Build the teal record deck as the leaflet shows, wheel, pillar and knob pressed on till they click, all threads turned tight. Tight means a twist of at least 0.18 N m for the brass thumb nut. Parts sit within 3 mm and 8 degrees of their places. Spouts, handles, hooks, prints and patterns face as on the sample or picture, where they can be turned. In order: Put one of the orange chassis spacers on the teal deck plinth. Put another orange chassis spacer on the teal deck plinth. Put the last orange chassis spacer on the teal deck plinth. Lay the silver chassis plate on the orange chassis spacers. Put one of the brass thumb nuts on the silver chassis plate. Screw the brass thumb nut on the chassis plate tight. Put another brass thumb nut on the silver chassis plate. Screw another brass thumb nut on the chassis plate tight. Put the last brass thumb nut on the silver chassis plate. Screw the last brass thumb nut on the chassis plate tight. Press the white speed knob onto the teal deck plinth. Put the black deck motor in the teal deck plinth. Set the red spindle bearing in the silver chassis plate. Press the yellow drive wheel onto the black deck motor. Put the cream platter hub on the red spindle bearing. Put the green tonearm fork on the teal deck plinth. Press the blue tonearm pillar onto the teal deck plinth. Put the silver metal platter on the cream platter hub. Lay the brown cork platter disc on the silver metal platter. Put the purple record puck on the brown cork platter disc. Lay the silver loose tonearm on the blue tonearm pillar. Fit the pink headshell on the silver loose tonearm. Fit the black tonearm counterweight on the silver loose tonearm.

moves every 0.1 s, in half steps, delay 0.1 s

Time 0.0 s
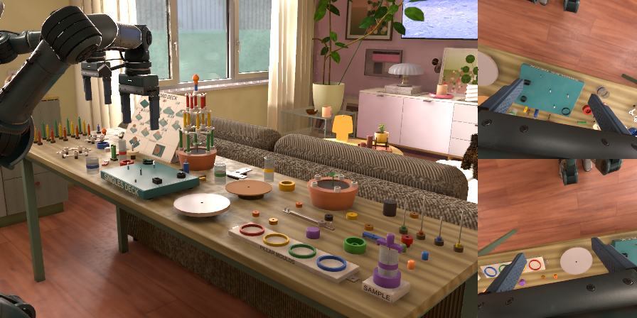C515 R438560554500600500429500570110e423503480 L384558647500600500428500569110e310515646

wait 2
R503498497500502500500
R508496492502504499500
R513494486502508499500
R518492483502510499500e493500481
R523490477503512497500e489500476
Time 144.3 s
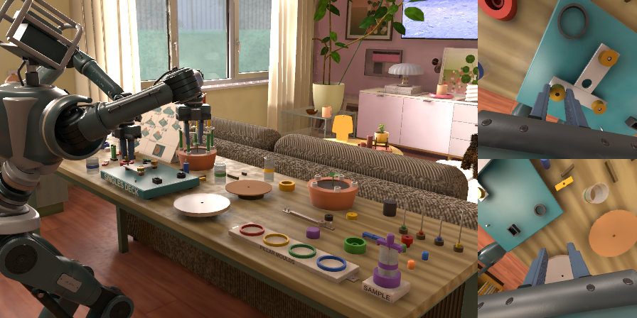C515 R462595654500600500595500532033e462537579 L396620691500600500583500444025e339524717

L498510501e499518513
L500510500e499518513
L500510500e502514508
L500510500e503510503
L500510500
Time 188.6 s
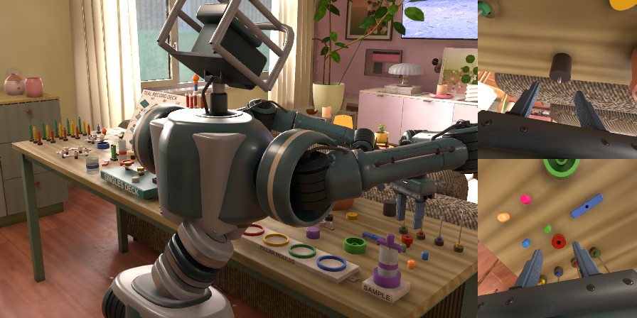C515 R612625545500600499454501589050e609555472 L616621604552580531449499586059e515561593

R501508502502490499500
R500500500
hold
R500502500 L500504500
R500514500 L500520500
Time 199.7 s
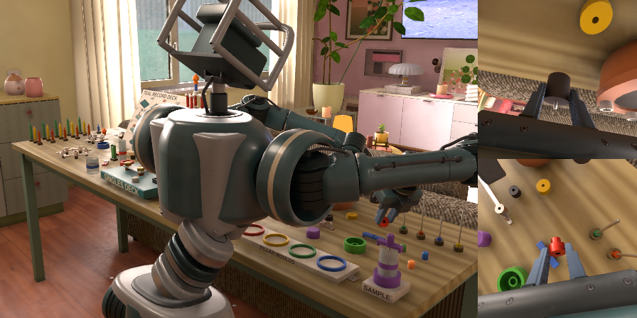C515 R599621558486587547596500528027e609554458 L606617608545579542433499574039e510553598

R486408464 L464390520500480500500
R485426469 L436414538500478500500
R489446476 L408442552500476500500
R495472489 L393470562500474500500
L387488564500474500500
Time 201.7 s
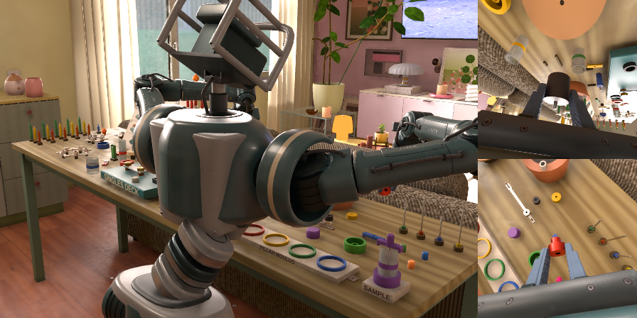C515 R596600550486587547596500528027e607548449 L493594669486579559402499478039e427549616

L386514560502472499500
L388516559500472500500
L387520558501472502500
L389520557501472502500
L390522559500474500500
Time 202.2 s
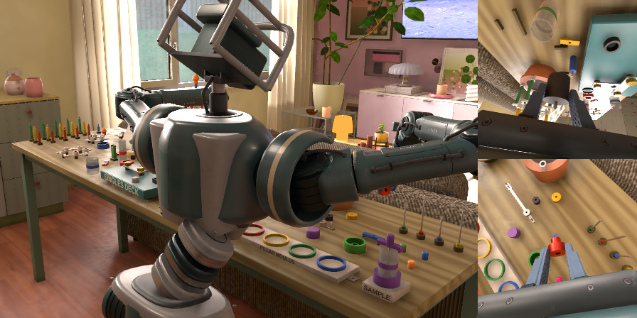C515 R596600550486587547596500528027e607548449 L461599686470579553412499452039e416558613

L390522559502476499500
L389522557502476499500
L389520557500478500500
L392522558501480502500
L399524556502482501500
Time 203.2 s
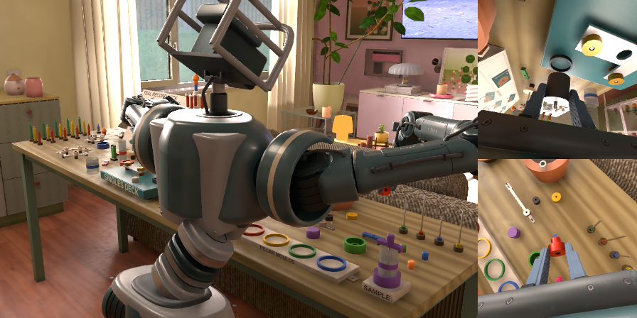C515 R596600550486587547596500528027e607548449 L409614712453579539435499424039e423562617

hold
hold
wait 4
L502502499
L502506499
L500508500
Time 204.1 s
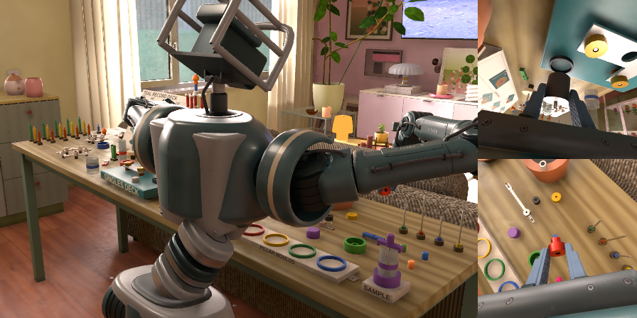C515 R596600550486587547596500528027e607548449 L410615712453579540434499425039e424562617

L500510500
L500510500
L502508499
L502508499499498498500
L500510500
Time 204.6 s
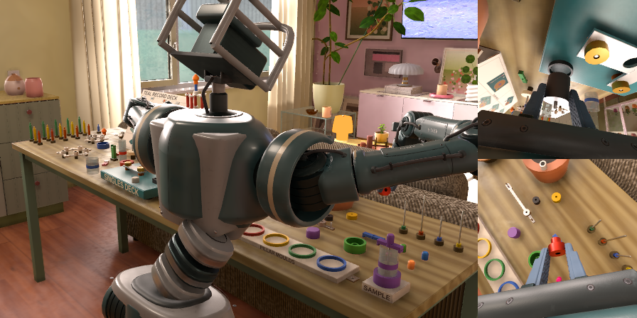C515 R596600550486587547596500528027e607548449 L410618712453579540434499425039e424563617

L500510500
L500508500
L502510499
L502510499
L500508500
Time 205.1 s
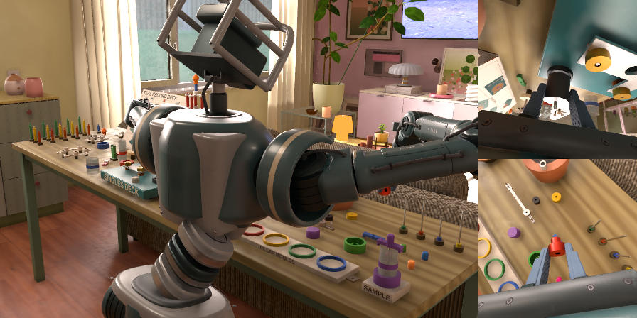C515 R596600550486587547596500528027e607548449 L410621712453579539435499424039e425564618

L500510500
L502510499
L502508499
L502508499
L500500500
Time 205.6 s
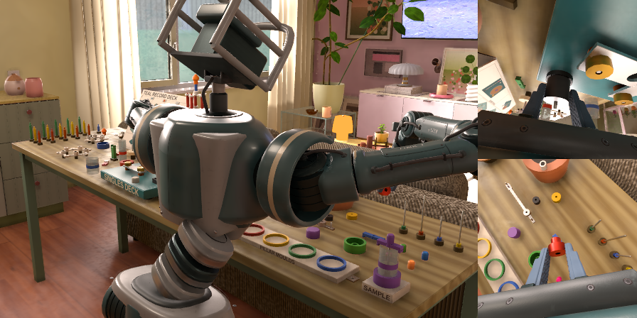C515 R596600550486587547596500528027e607548449 L410622712453579540435499424039e426565618

hold
hold
hold
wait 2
L502500499500500500511
hold
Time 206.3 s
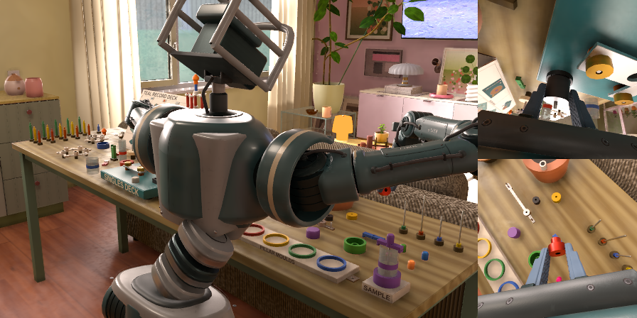C515 R596600550486587547596500528027e607548449 L410622712453579540435499424039e425565618

hold
hold
L500496500
L501474498
L508450492498498499500
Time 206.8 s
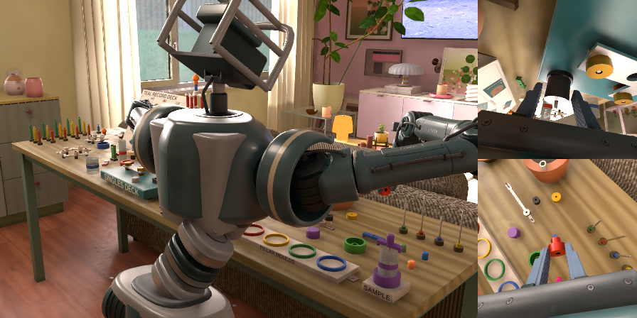C515 R596600550486587547596500528027e607548449 L410620712453579539435499424050e425564617

L533446468497492497500
L561456444495484495500
L578470429494480491500
L588484420493478489500
L591490415493476489500
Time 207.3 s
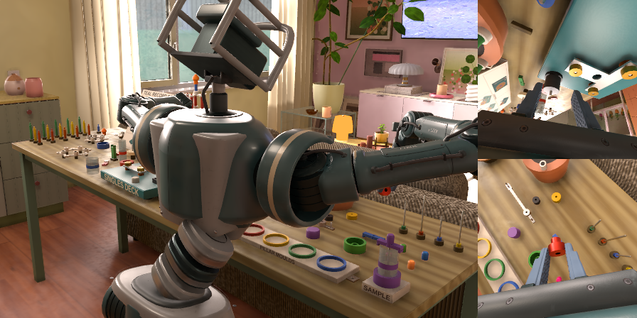C515 R596600550486587547596500528027e607548449 L427610697454584529446500416050e418560614

L593492415493474489500
L595492414492472488500
L595492414492470488500e519484507
L595492414494470485500
L597492416494468485500
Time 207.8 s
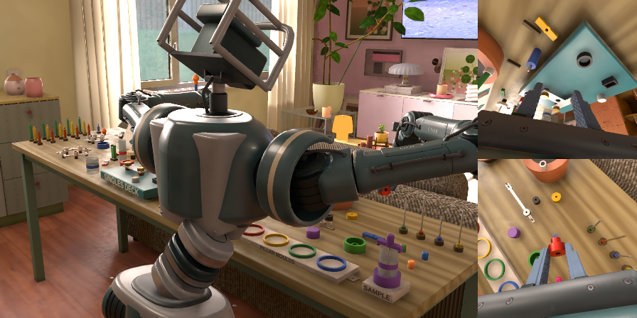C515 R596600550486587547596500528027e607548449 L453607674458590514469500405050e421558615

L597492416493468483500
L599492415495468483500
L599492415497466482500e530488511
L600494417497466482500e532486510
L600494419497466482500e536482509
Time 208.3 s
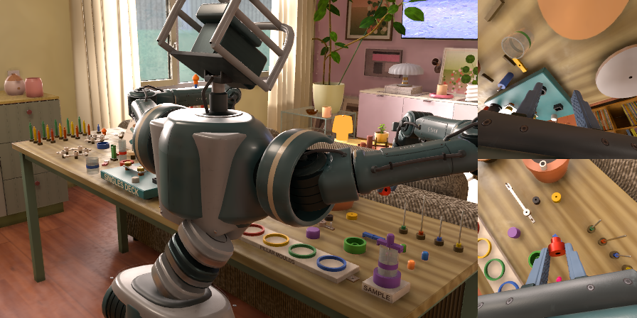C515 R596600550486587547596500528027e607548449 L480604651471596501499501400050e428555618

L603496420499464482500
L605498422502464483500
L606500426502466483500
L607500428504466482500
L607500429504466482500
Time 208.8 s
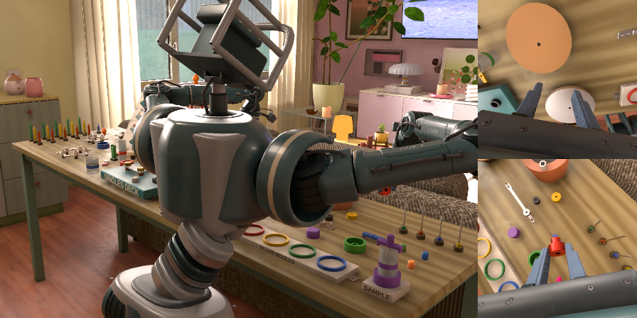C515 R596600550486587547596500528027e607548449 L508603631487599497532501405050e441551621

L607502429505466482500e563480504
L606502432506468484500
L606500434507468486500
L607502436508468485500
L607506438508470485500
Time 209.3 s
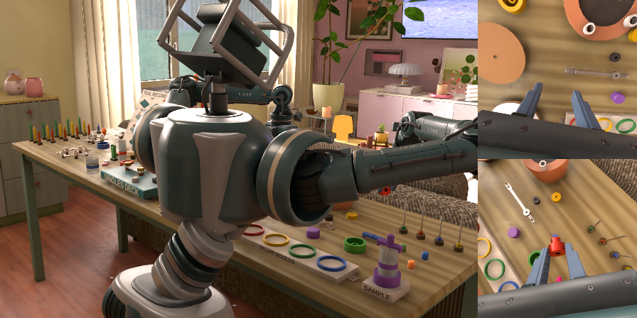C515 R596600550486587547596500528027e607548449 L538603612502600503559501420050e463547620

L607512442509472487500
L606522448509472489500e602494470
L608534456509472489500e602498462
L605548467510474491500
L602560479510476491500
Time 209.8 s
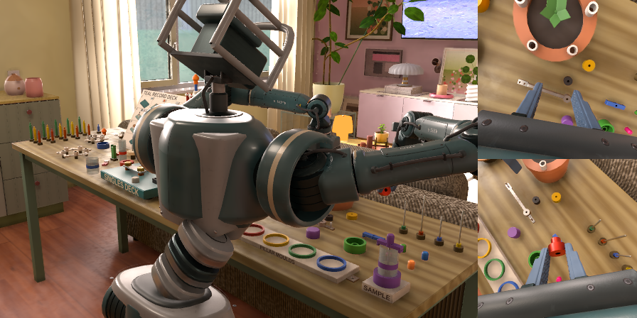C515 R596600550486587547596500528027e607548449 L567611599509599513578501438050e491547611

L592566487510480491500
L577568494509482494500
L555564497507486496500
L532556502505492496500
L511534503503496497500
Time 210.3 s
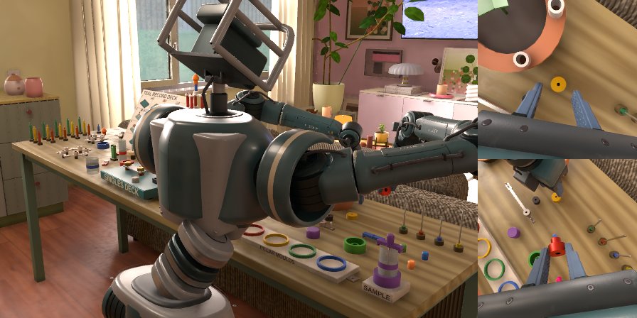C515 R596600550486587547596500528027e607548449 L586628596511597521587501450050e508557600

L503512503
hold
hold
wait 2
L498498501
L496498501
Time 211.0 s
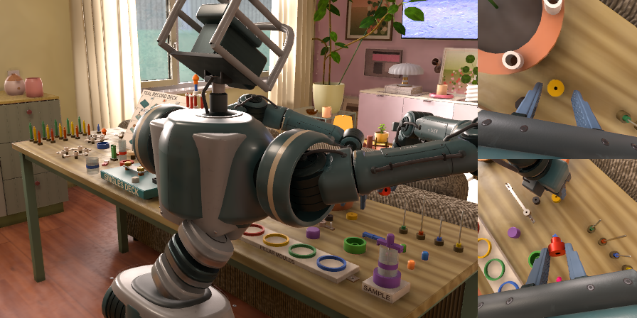C515 R596600550486587547596500528027e607548449 L586629596512597522587501451050e509558600

hold
hold
hold
L500516500500500500503
L502532499
L502534499
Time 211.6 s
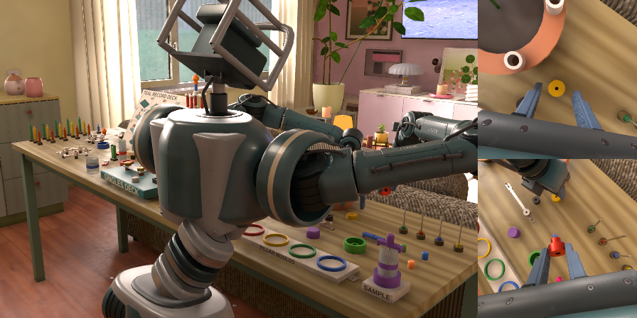C515 R596600550486587547596500528027e607548449 L586632597512597522587501451053e509560600

L500528500500498500500
L500522500
L500516500
L500508500
hold
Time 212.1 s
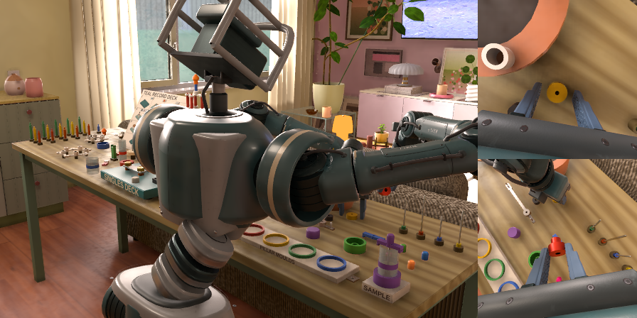C515 R596600550486587547596500528027e607548449 L586638597511597522588501452053e510563600

hold
L500500500500500500469
hold
hold
hold
hold
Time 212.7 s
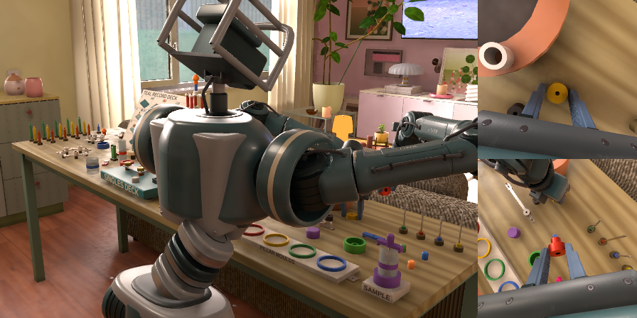C515 R596600550486587547596500528027e607548449 L586638597512597522588501452032e510563600

hold
hold
hold
L496476501
L490448501
L475422499
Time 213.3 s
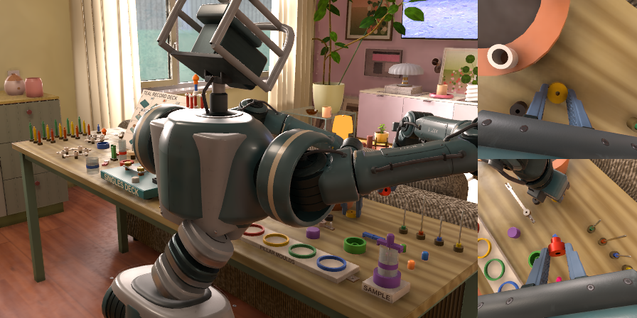C515 R596600550486587547596500528027e607548449 L585632597512597523588501452031e508559601

L462410496
L450402499
L442398499498498501500
L436398501499496502500
L430402502e434440518
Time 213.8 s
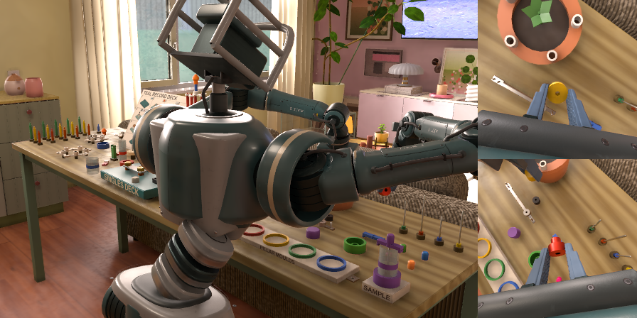C515 R596600550486587547596500528027e607548449 L571605596512597522588500453031e494543608

L420412511501498502500e423448521
L411426524500498500500e411462524
L403454539
L399478554499498502500
L403492570499496502500
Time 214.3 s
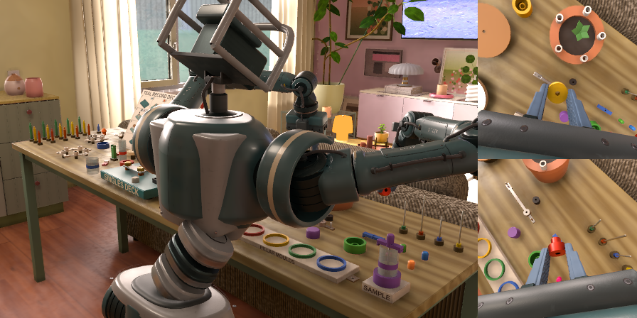C515 R596600550486587547596500528027e607548449 L546589604512597522589500454031e469536615

L410498580
L423502583
L437502581e425518506
L452500569
L466498551502498499500
